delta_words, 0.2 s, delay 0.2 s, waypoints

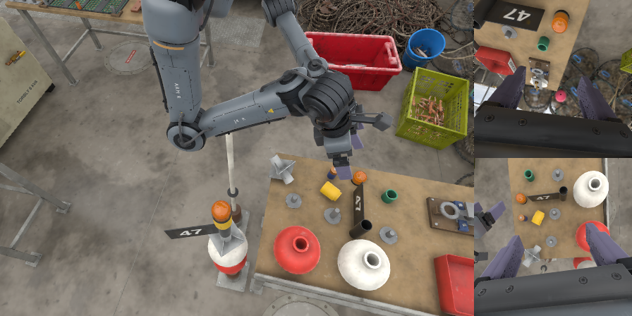R 246 551 330, 43 90 -5, -12 0 -99, 94. L 392 732 517, 55 79 -26, 29 11 95, 78. Base. Camera 1808, -1 86 51, 100 1 0

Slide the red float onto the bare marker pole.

R right 0 ccw 1 L right 18 down 4 near 18 tipaway 20 cw 37 tipright 22
